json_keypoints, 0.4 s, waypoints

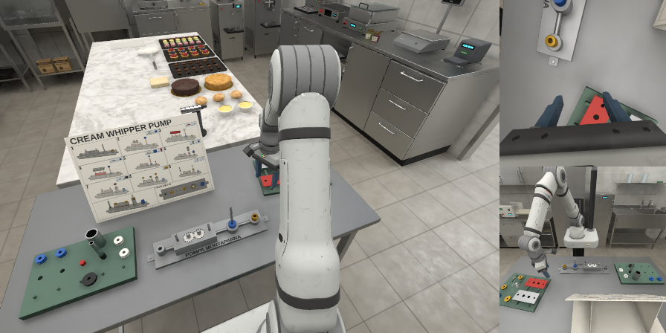R 535 -157 93, -12 9 -99, 93 35 -9, 68. Base. Camera 1 120 715, 68 -27 -68, -37 -93 0
{"arm": {"points": [550.0, -167.5, 211.5, 494.0, -172.1, 96.7, 576.1, -141.1, 89.2]}, "base": [0.0, 0.0, 0.000]}

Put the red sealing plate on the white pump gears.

{"arm": {"points": [570.4, -220.3, 197.6, 526.2, -213.6, 77.8, 613.7, -224.7, 77.4]}}
